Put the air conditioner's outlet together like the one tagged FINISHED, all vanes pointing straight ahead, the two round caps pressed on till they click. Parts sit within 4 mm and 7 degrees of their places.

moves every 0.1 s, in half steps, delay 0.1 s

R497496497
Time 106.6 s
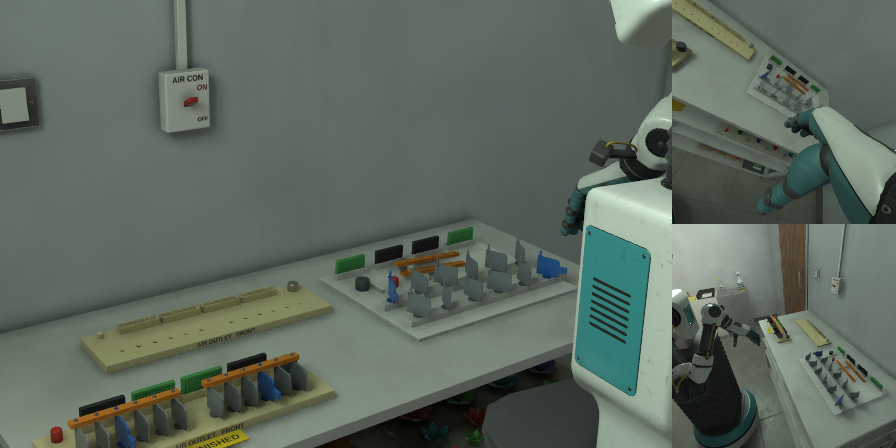C521 R601632595500600500455500589096t515488623i521606624m504606625r487607622l472604602e669637570

hold
Ri501500500r500489501l500498501
R499498498i502500500m501500500r500458494l502476507
Ri502500500m502500500r502437467l506446496
Rm502500500r503450448l507439468
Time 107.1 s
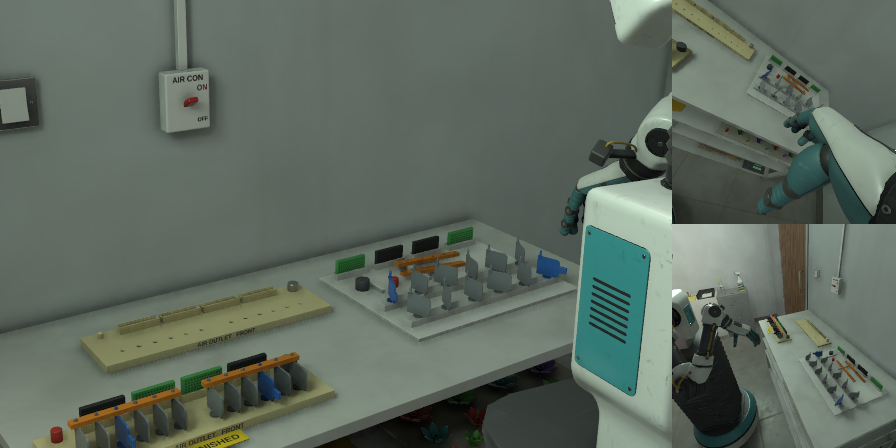C521 R601632595500600500455500589096t515488623i523605624m505606625r488562613l474576609e669637570

Rl505462455
Rl501489465
Rl500501487
Rr500501495l501500495
R497502497l501501496
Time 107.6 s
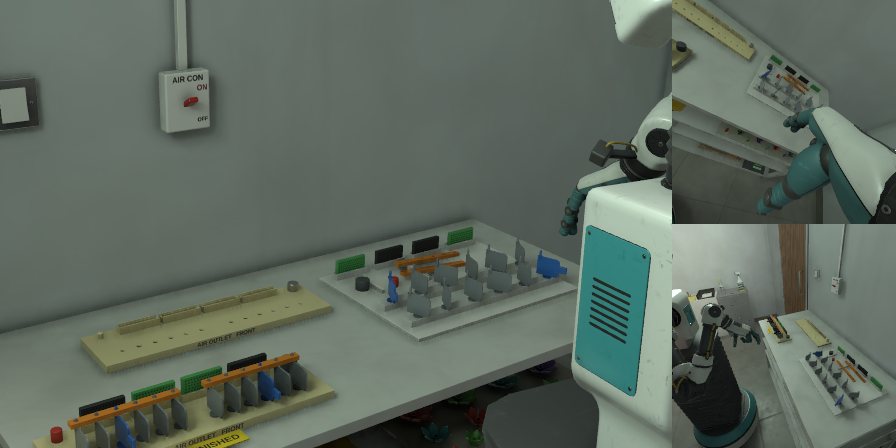C521 R601632595500600500455500589096t515488623i523606624m506606625r490539570l478538563e669637570

R497518497r500500498l501500498e508516499
R497536499r500500499l500501499e510532502
R497550499e513542505
R498546501500500500500e514538507
R499536498e511534510
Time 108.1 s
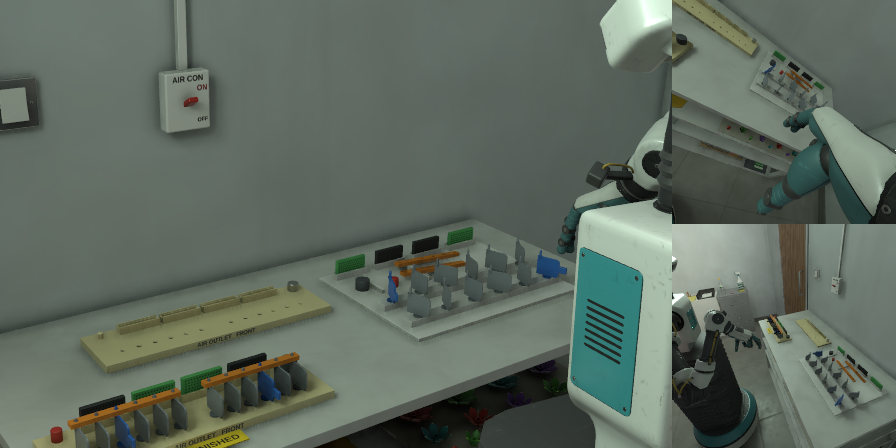C521 R601643596500600499455500589096t515488623i523606624m506606625r490540566l479539560e670646570

R498520496e507520510
R498502495
hold
hold
R498500496
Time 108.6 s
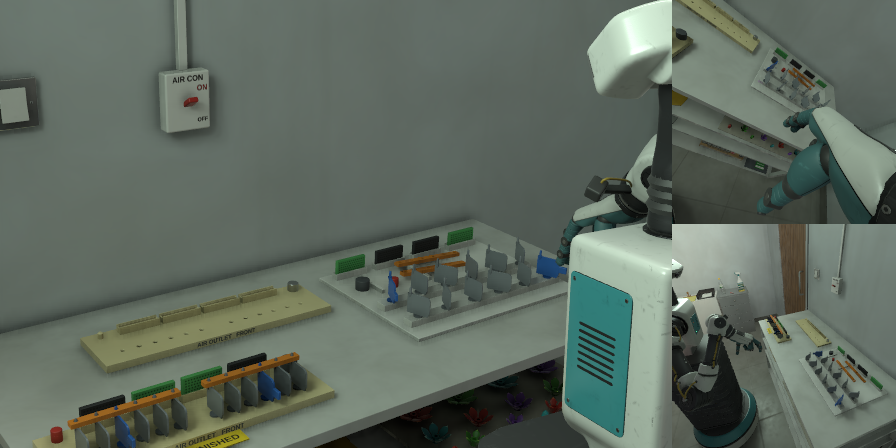C521 R601645595500600500455500589096t515488623i523606624m506606625r490540566l479539560e670649572

hold
B501499502
B504496509
B510490521
B516484535
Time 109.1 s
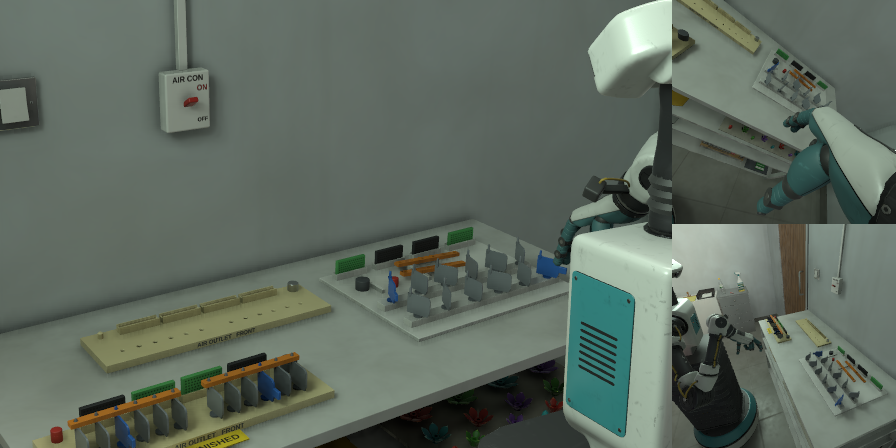C521 R598645597500600500453500588096t515488623i523606624m506606625r490540566l479539560e669649576

R499500507500500500500 B522479547
R498502505 B527474557
R496500502 B531471565
B535468573
B537467576
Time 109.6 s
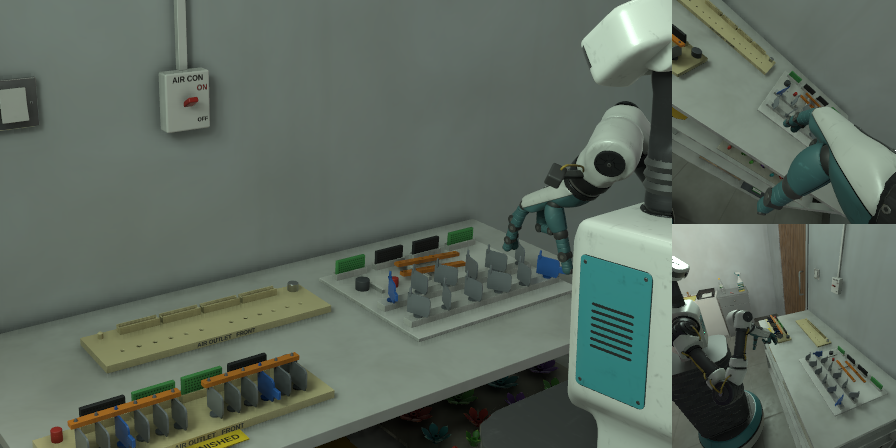C521 R579645616500600500435500576096t515488623i523606624m506606625r490540566l479539560e652649610

B538466578
B538467578
B536468575
B533470570
B529473563
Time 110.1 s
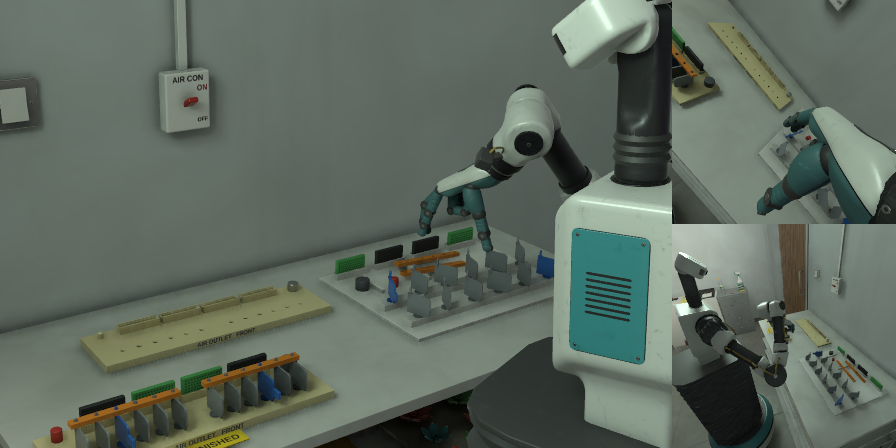C521 R550645631500600500418500557096t515488623i523606624m506606625r490540566l479539560e626649640

B525477553
B520480543
B514485531
B508492518
hold
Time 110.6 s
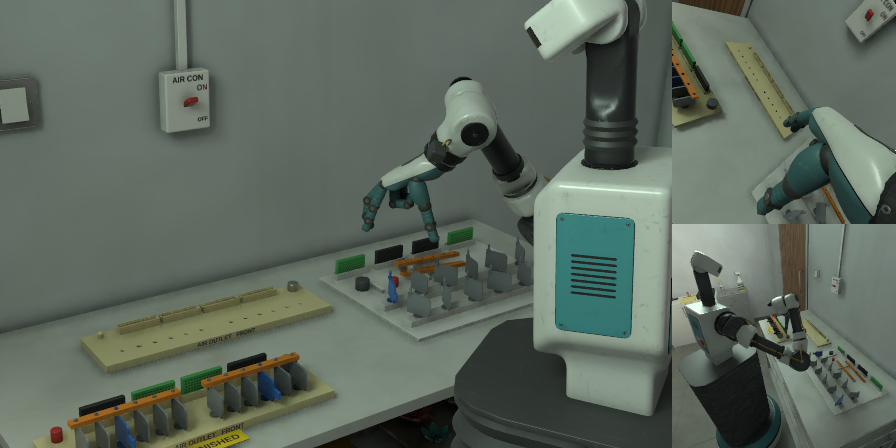C521 R531645637500600500410500543096t515488623i523606624m506606625r490540566l479539560e601649660

hold
hold
hold
hold
hold
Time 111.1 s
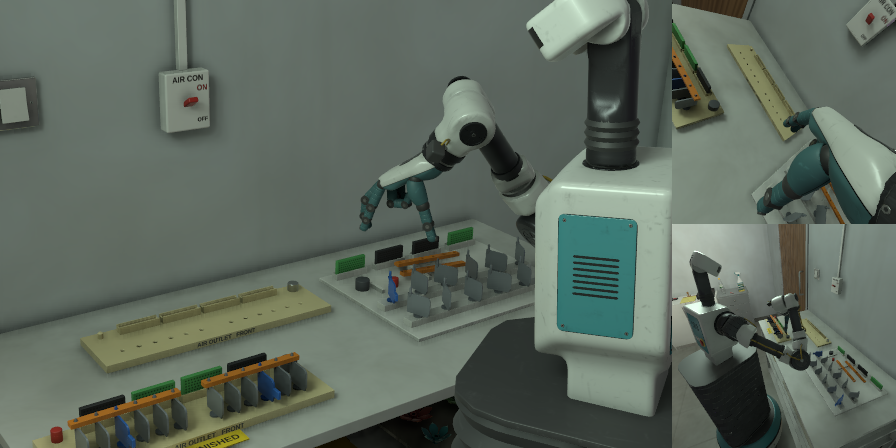C521 R530645636500600500409500542096t515488623i523606624m506606625r490540566l479539560e600649661

hold
hold
R487486486496498511500t500503501i500496501m500496500
R471476476491494519500t500512501i500485501m500488500
R458464466485490531500m500488500
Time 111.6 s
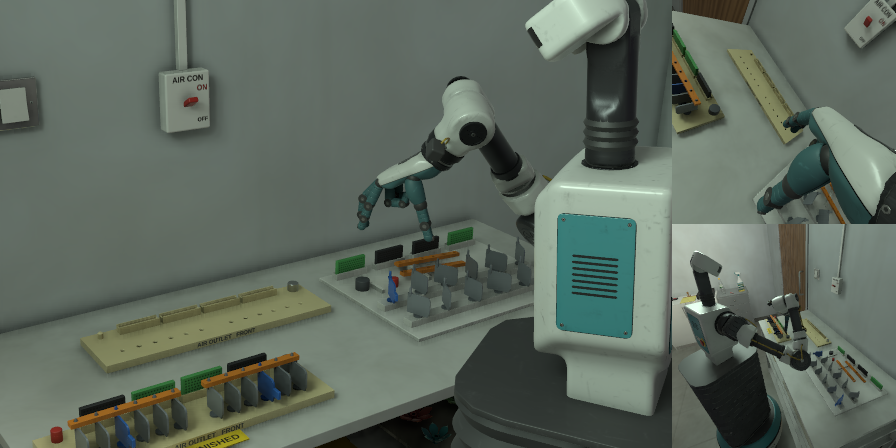C521 R528643635494600497409496541093t515492624i523599626m506601625r490540566l479539560e599649661

R450454457481488540500t500512500i501489500m500488500
R448440447474488545500t500511500i501489500m500488500
R449428440471486548500t500513500i500488500m500488500
R455418439469484549500t500513500i500489500m500488500
R466416439466484546500t500511500i500488500m500488500
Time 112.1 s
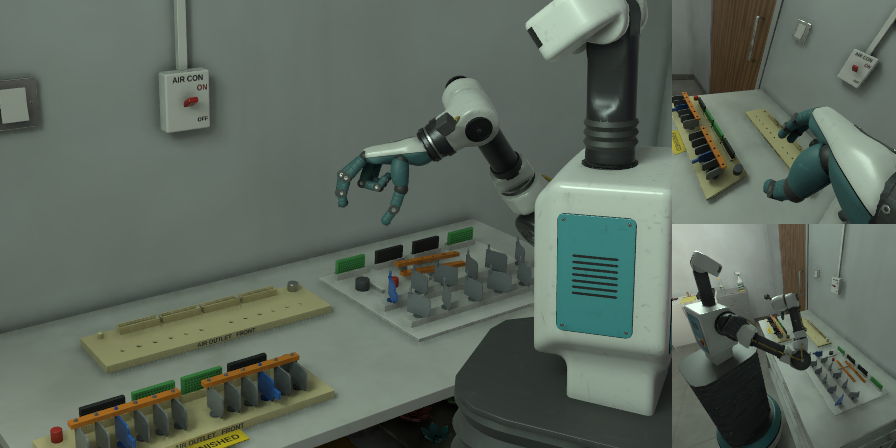C521 R515630623462589475411471534057t515510624i524580626m506583625r490540566l479539560e599649661

R480416441460484542500t500510500i500488500m500488500
R491416441455484536500t500509500i500487500m500488500
R505424443450484525500t500510500i500494500m500489500
R514432443443482515500t500509500i500496500m500495500
R523442448440482503500t500502499i500496499m500498499
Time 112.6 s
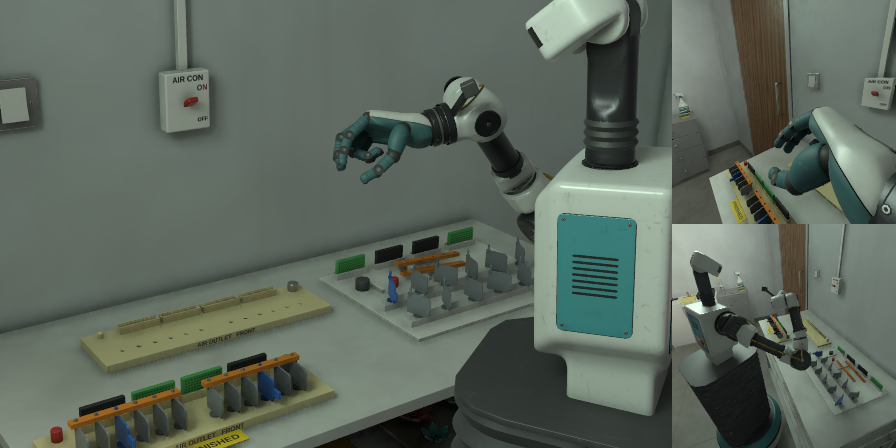C521 R512606605446554436416460537022t515527625i524564626m506564626r490540566l479539560e600648662

R527446453438482495500t501512497i499492498m500493498r500500498l500500498
R532450459440482490500t500503499i500498499m500498499r500500499l500500499
R534450463440480483500t501511498i499496499m500495499r500500498l500500498
R534450467438478480500t499497502i500504501m500503501r500500501l500500501
R533450472438478480500t500501500i499500500m500499500r499500500l501500500
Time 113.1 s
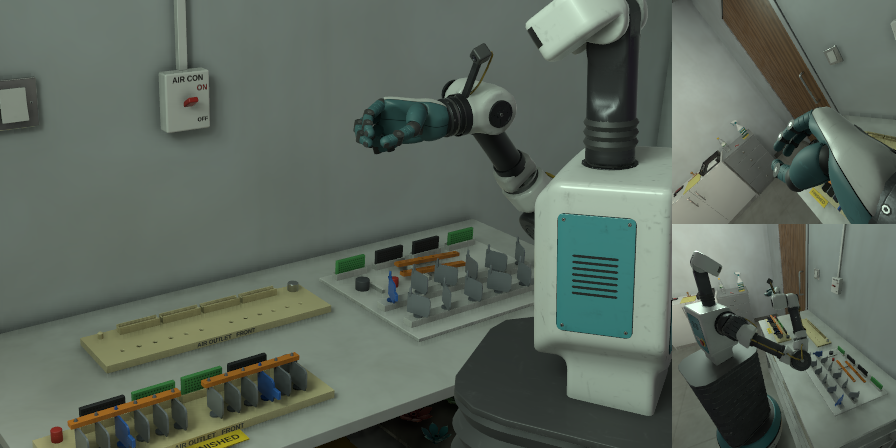C521 R521592595463515408407492536008t516536623i523559624m506560624r490540565l479539558e601648662

R533450476439478477500t499495501i501504501m500503501r500500501l500500501
R535448480440478474500t500497501r500500501
R533448485441476472500
R533448490440474470500
R529448496440474470500
